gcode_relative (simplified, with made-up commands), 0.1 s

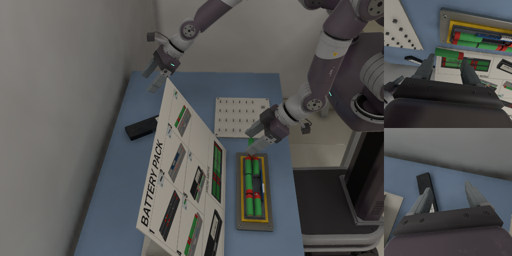R 726 -25 116, 65 23 -73, 34 -94 0, 78. L 409 235 86, 65 -2 -76, 9 99 5, 64. Camera 543 1000 896, 3 -71 -70, -100 -1 -4

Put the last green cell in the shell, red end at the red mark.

T1 G91 G1 X-0.1 Y0.4 Z0.1
T2 G91 G1 X-1.5 Y21.7 Z0.1 A0.0 B-0.4 C0.7 S54.6
